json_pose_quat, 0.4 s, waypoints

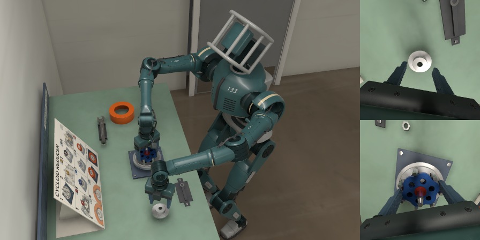R 518 -21 77, 1 0 -100, 99 10 1, 89. L 610 246 81, -1 0 -100, -64 77 0, 62. Base. Camera 1072 1039 1408, -41 -60 -68, -84 55 3
{"right": {"position": [0.518, -0.021, 0.077], "rotation": [0.002, 0.671, 0.742, 0.003], "gripper": 0.089}, "left": {"position": [0.610, 0.246, 0.081], "rotation": [0.003, 0.342, -0.940, -0.001], "gripper": 0.062}, "base": [0.000, 0.000, 0.000]}

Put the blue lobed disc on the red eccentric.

{"right": {"rotation": [0.002, 0.671, 0.742, 0.002], "gripper": 0.079}, "left": {"position": [0.612, 0.248, 0.043], "rotation": [0.002, 0.346, -0.938, -0.005]}}
